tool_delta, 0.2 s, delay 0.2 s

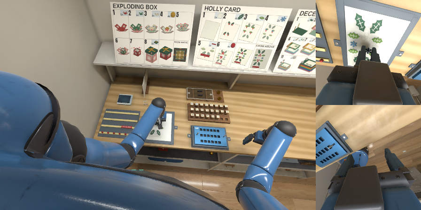R 529 802 241, 0 100 0, 92 0 -39, 94. L 2 885 417, -1 100 0, 100 1 -8, 19. Base. Head 23 58. Camera 919, 0 85 53, 100 0 0

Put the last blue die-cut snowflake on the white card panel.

R500500500 L503522506499500500481 B500500500
